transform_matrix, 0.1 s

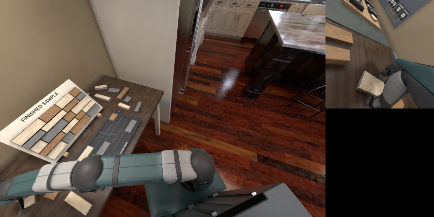R 248 766 837, 16 0 -99, 4 100 1, 37, tips 15 11 124, 15 81 125, 7 44 74. Base. Camera 10 149 1573, 57 -20 -80, -33 -94 0
matrix: -0.986 0.041 0.160 0.248 0.042 0.999 0.001 0.766 -0.160 0.007 -0.987 0.837; gripper: 0.037; thumb: 0.015 0.011 0.124; index: 0.015 0.081 0.125; middle: 0.007 0.044 0.074
base: 0.000 0.000 0.000

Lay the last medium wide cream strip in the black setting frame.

matrix: -0.962 -0.091 0.258 0.247 -0.086 0.996 0.029 0.766 -0.260 0.006 -0.966 0.837; gripper: 0.035; thumb: 0.015 0.012 0.124; index: 0.016 0.080 0.125; middle: 0.007 0.044 0.073
